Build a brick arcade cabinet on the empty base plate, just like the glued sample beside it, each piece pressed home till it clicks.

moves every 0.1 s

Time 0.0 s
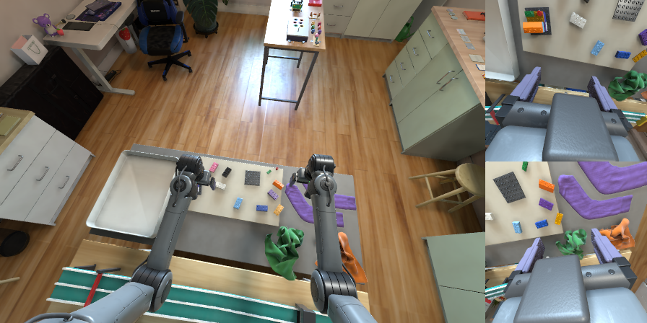C563 R568700319500600500599500484094e560648229 L456700319500600500599500484094e438653230 E509564

hold
B500499497
B501496488
B501492477
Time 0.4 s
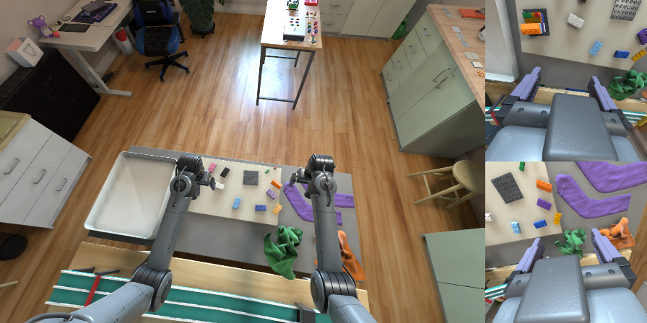C563 R567700319500600500599500484094e560648229 L456700319500600500599500484094e438653230 E509564

B501488465
B501485455
B501481446
B502478439
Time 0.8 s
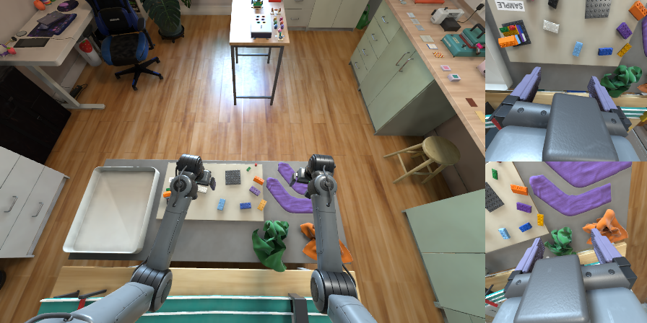C563 R573699316500600500598500482094e562647227 L462699318500600500598500482094e440652229 E509564

B503476432
B505475428
B507475425
B508475424
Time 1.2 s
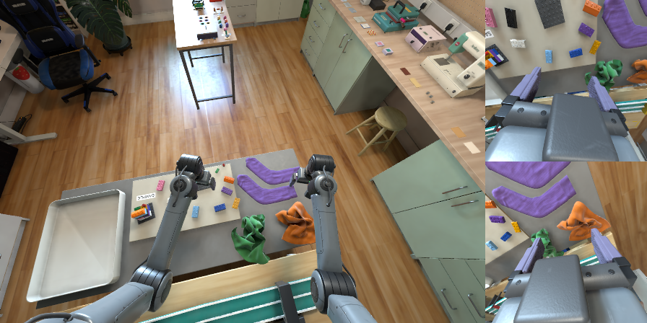C564 R574699316500600500598500482094e561647228 L462699319500600500598500482094e439652228 E509564

B508475424
B507475427
B507477432
B507479439
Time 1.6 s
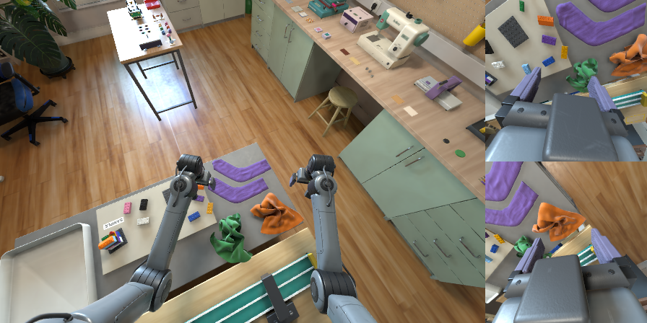C564 R570700317500600500599500484094e561648227 L458700317500600500599500484094e439653229 E509564

B506482447
B505485455
B504488465
B503492476
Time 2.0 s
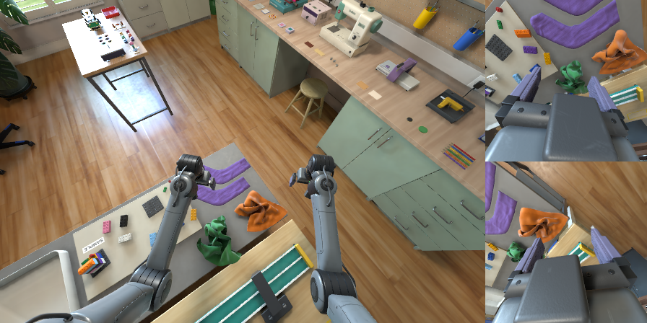C564 R566700315500600500599500483094e556648226 L454701317500600500599500483094e434653228 E509564

B501496488
hold
hold
hold
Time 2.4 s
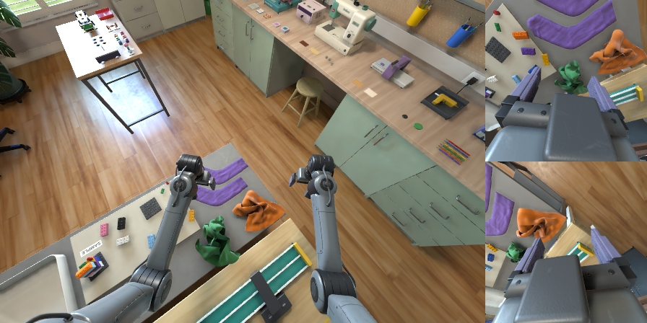C564 R567697319500600500599500485094e560645229 L455698318500600500599500485094e438650229 E509564

hold
hold
hold
E508500
E532500
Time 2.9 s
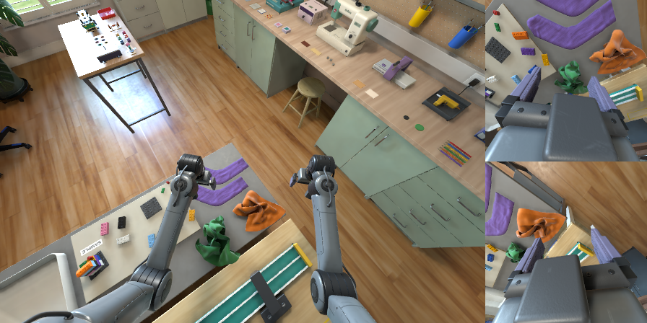C564 R568697319500600500599500485094e560645229 L456698318500600500599500485094e438650229 E510564

E565500
E596500
E617500
E621500
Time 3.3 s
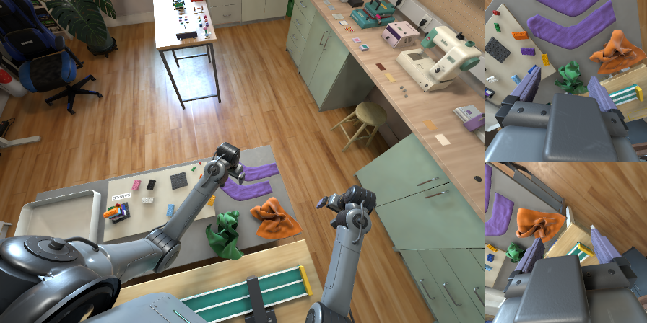C564 R593697287500600500586500449094e553645206 L489698328500600500586500449094e440650252 E534564

E607500
E577500
hold
hold
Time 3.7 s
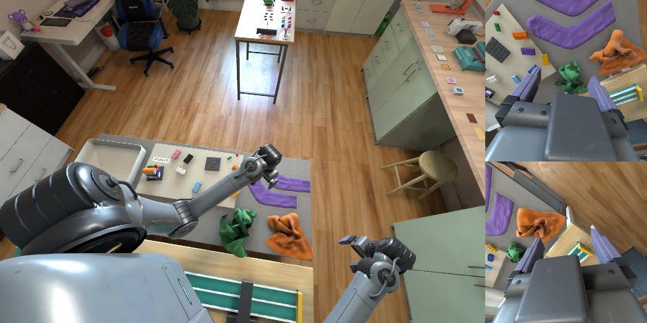C563 R607699252500600500562500421094e540646191 L525699327500600500562500421094e452652274 E553564

hold
hold
hold
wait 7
Re502498505
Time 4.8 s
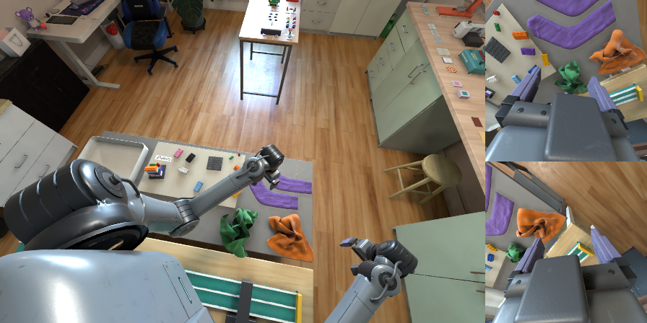C563 R608699250500600500560500420094e539646190 L527699327500600500560500420094e453652275 E553564

hold
L496501501500498500484
R499498500e502498504 L483503502500494500500
R499495500 L470505504500489500500
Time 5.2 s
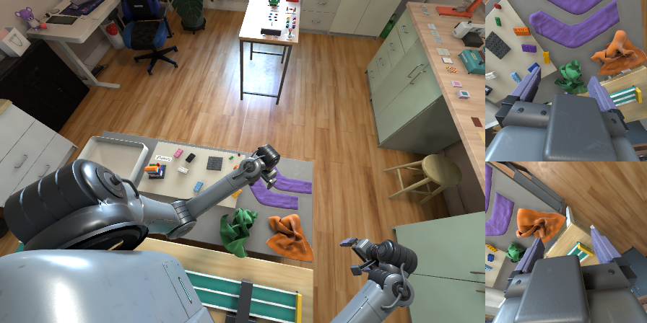C563 R608698250500600500560500420094e540646192 L524700327500600500563500423094e450652274 E553564

R500492500 L463507505500485500500
R500490500 L459508505500482500500
R500488500 L457508505500481500500
R500486500 L457509505500481500500
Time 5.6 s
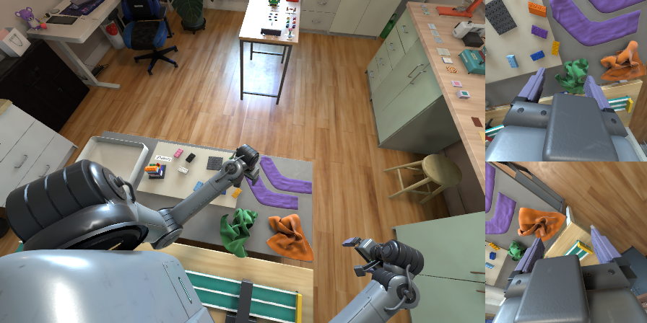C563 R608693249500600500560500420094e540645193 L503704330501600500584499445078e440653267 E553564

R500485500 L458509505500481501500
R500485500 L458509505500481501500
R500485500 L458510506500481500500
R500486500 L458511505500481500500
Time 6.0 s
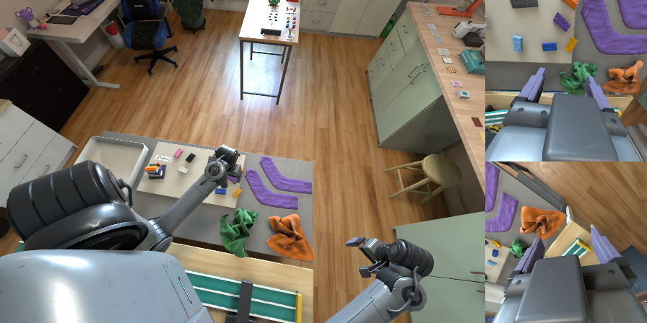C563 R608687249500600500560500420094e539645195 L487707332500600500595500468078e433652259 E553564

R500488501 L459513505500481501500
R500490500 L463514505501484501500
R500493500 L470516504501489500500
R500496500 L480515502500494500500
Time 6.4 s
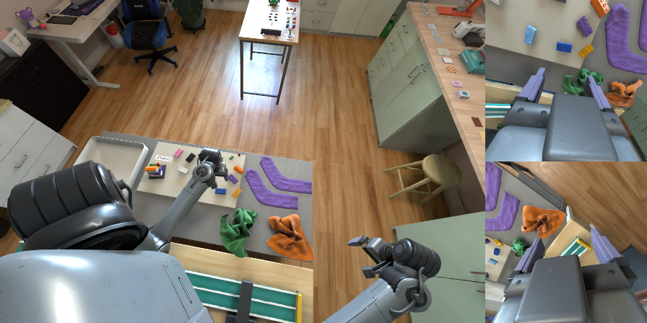C563 R607683249500600500560500420094e538644197 L469715333500600500600500493078e433651252 E553564

L491508501
hold
hold
L500500500
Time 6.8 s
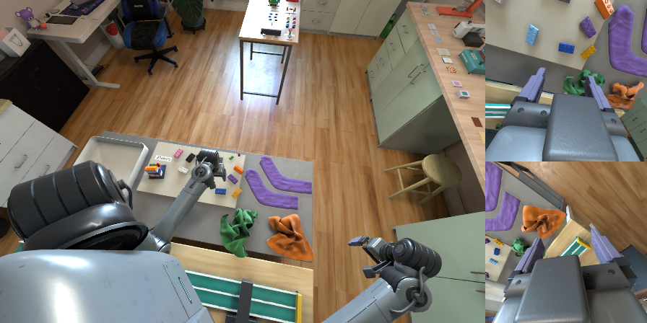C563 R607682250500600500560500420094e538644197 L468716334500600500600500494078e434651251 E553564

R500502500 L500502500
R500507500e500507501 L500507500e500507500
R500512499e500513501 L500512500e500514500
R500517499e500518501 L500517500e499518500
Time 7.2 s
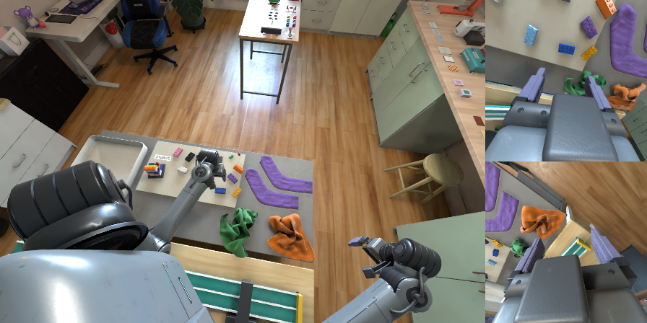C563 R607681252500600500561500421094e538642199 L467714335500600500600500494078e434648252 E553564

R500521500e500519500 L500521500e500519500
R500526500e501521498 L500526500e502520500
R500523500e501521498 L500523500e502520500
R500520500e500520500 L500519500e500520500
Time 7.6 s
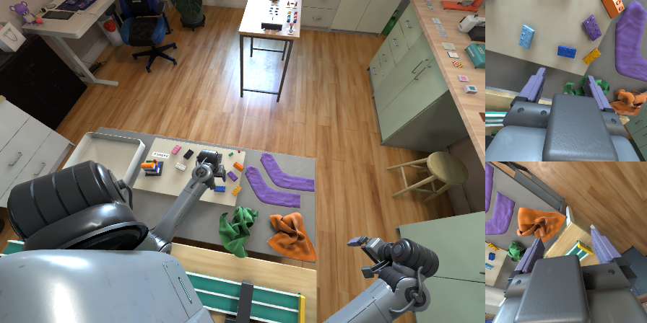C564 R605684247500600500560500420094e536643195 L466717332500600500600500493078e432650250 E553564

R500519501e500520501 L501518500e500520500
R500520500e500520500 L500520500e500520500
R500520500e500520500 L500521500e500520500
R500519500e500520500 L500519500e500520500
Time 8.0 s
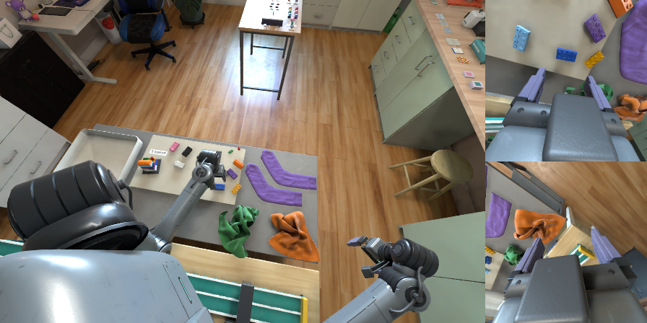C564 R605687247500600500559500419094e536646195 L467720333500600500600500493078e432653250 E553564

R500520500e500520500 L500519500e500520500
R500520500e500520500 L500520500e500520500
R500519500e500520500 L500519500e500520500
R500519500e500520500 L500519500e500520500
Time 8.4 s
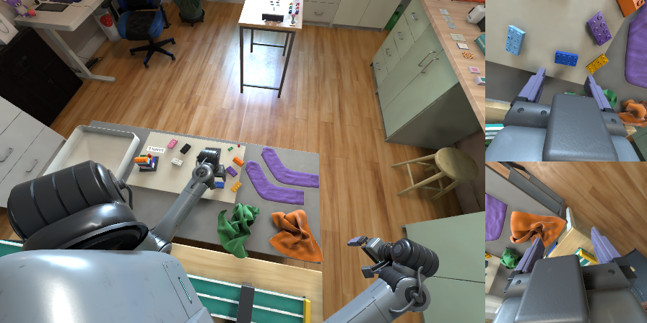C564 R605686247500600500559500419094e535645195 L467719333500600500600500492078e432652251 E553564

R500519500e500520500 L500519500e500520500
R500520500e500520500 L500520500e500520500
R500520500e500520500 L500520500e500520500
R500520500e500520500 L500521500e500520500
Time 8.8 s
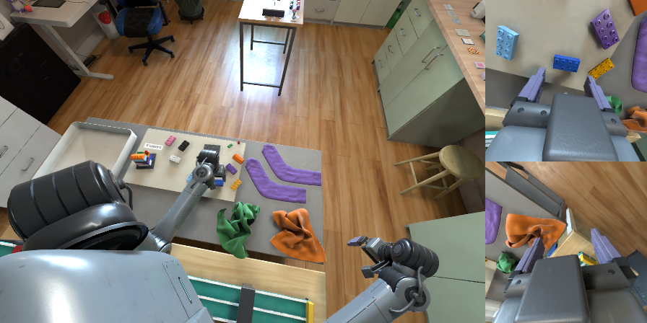C564 R605680252500600500560500420094e536640200 L466714337500600500600500493078e432646255 E553564

R500520500e500520500 L500520500e500520500
R500519500e500520501 L500518500e500520500
R500516500e500520502 L500515500e498520500
R500510500e500515502 L500510500e498516500
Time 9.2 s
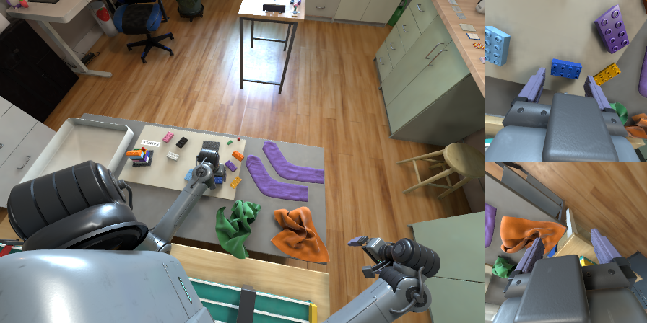C564 R607683252500600500560500420094e537644200 L468716336500600500600500493078e433650254 E553564

R500504500e500507501 L500505501e499508500
hold
hold
hold
hold
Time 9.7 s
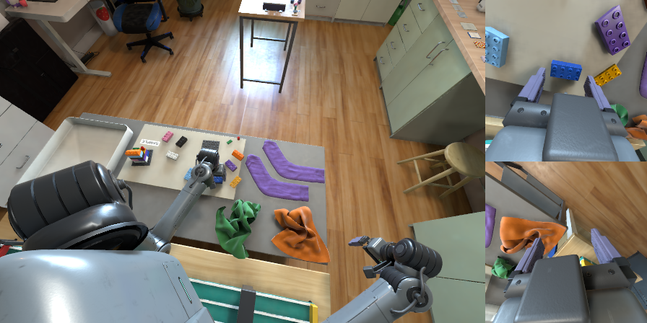C563 R602682251500600500560500420094e532645200 L463716337500600500600500493078e428651254 E553564

L500509500
L500516501
L500515501
L500512501500500500477
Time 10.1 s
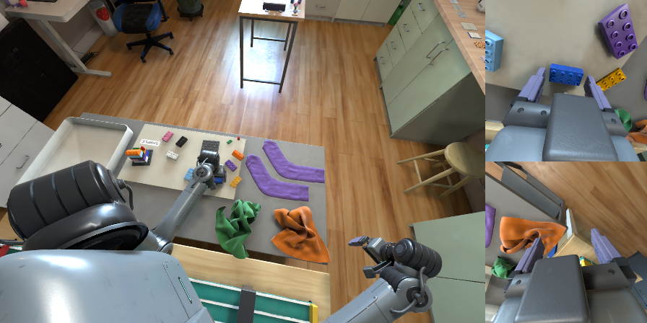C563 R602683251500600500560500420094e532645200 L463720337500600500600500493078e430652254 E553564

L500508500
L500505500
hold
L500501500
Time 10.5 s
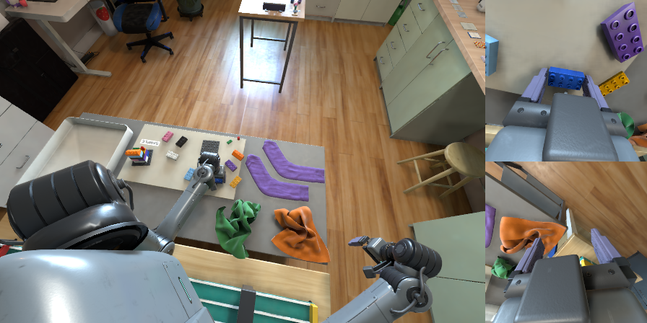C563 R602683251500600500560500420094e532645200 L463723337500600500600500493063e431652255 E553564

L500500500500500500486
hold
L500499501
L498494510
L495488521
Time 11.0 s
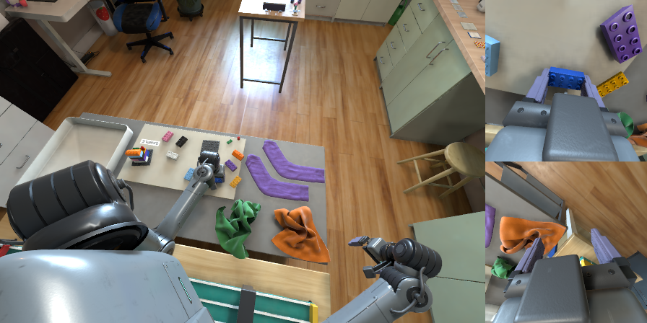C563 R602683251500600500560500420094e532645200 L463722339500600500600500493062e431652256 E553564

L492487535500501500500
L489489545
L489491550
L488494551
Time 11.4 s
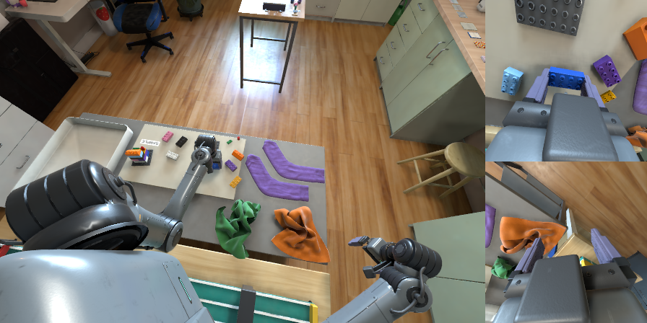C563 R602683251500600500560500420094e532645200 L458717357500600500600500492062e436653270 E553564

L488497551500501500500
L488498550
L489500546
L491503540
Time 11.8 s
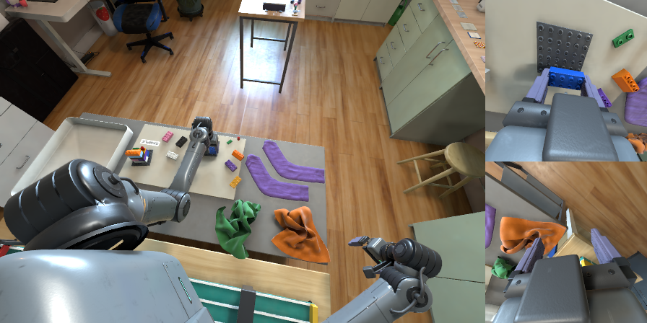C563 R602683251500600500560500420094e532645200 L453717379500600499600500491062e440651291 E553564

L493505528501501500500
L496505517
L498505508
L499504503
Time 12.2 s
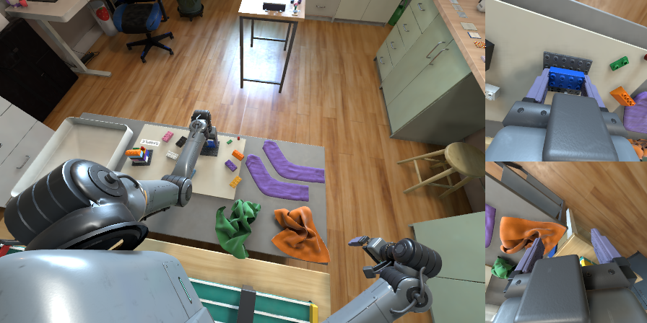C563 R602683251500600500560500420094e532645200 L451719388500600500600500490062e441648300 E553564

L500504501
L500503500
hold
hold
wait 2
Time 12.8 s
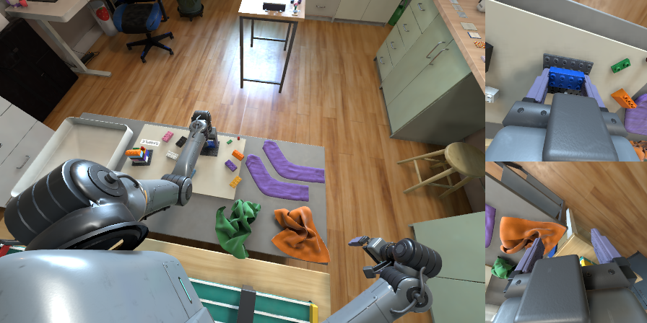C563 R602683251500600500560500420094e532645200 L451720388500600500600500490062e441647300 E553564

hold
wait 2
L499496491
L499493483
L498497482
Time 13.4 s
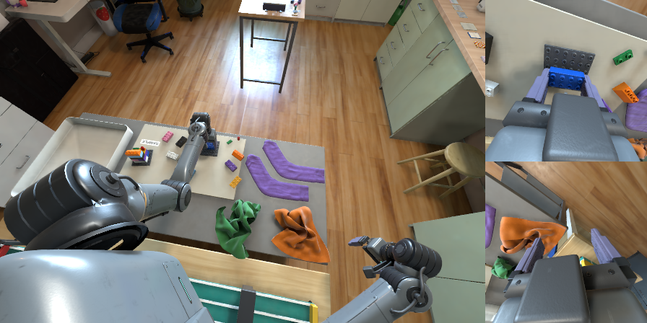C563 R602683251500600500560500420094e532645200 L451718383500600500600500490062e440649296 E553564

L499500487
L500501494500499500500
L500503498
L500504499
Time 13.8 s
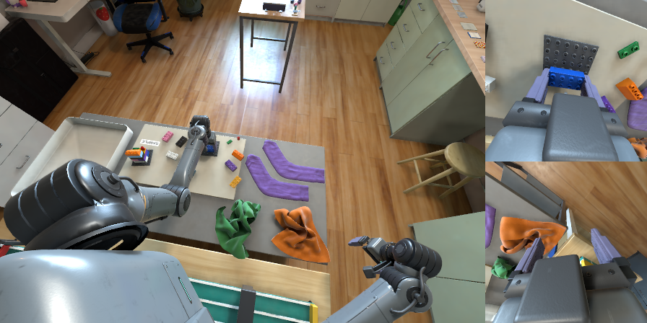C563 R602683251500600500560500420094e532645200 L450719381500600500600500491062e440650292 E553564

hold
hold
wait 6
L500497510
L501495519
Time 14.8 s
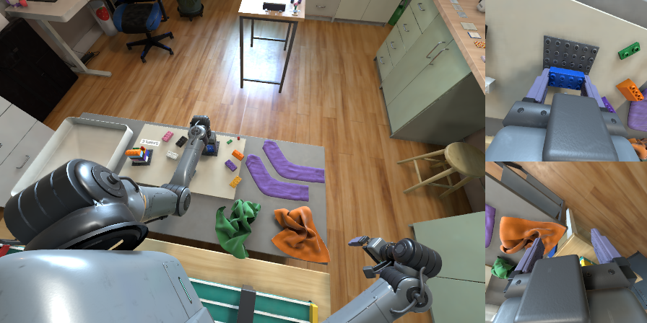C563 R602683251500600500560500420094e532645200 L450719382500600500600500491062e440650294 E553564

L502496520
L502500514
L501503507
L500504503
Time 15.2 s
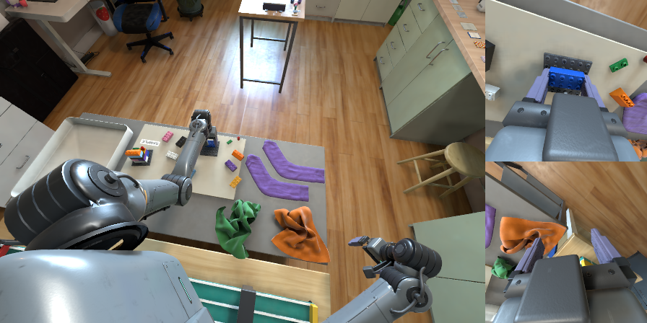C563 R602683251500600500560500420094e532645200 L451719389500600500600500491062e441647300 E553564

L500503501
L500502500
hold
L500501500
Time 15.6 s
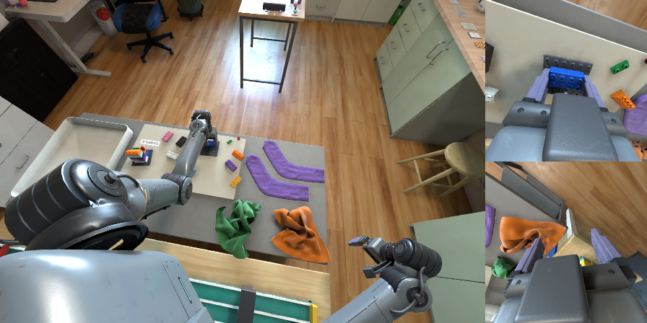C563 R602683251500600500560500420094e532645200 L451720389500600500600500491062e441647301 E553564

hold
hold
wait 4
L500501500
L500502500
